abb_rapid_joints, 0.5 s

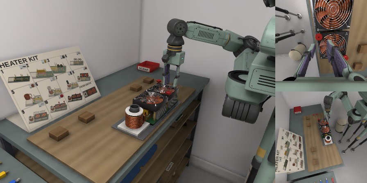R joints 85 109 -61 125 122 -101 142, 543 -92 161, 0 0 -100, 100 -7 0, 34. Torso joints 618. Base. Camera 183 724 514, 50 -75 -42, -82 -57 4
MoveAbsJ [84.7,108.7,-60.9,124.7,122.2,-101.5,141.9], vmax, fine, tool0;
g_MoveTo 34.2;
Set_torso [617.7];
Set_base [0.0,0.0,0.0];

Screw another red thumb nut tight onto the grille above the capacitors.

MoveAbsJ [88.7,106.2,-66.2,114.2,115.0,-104.0,81.2], vmax, fine, tool0;
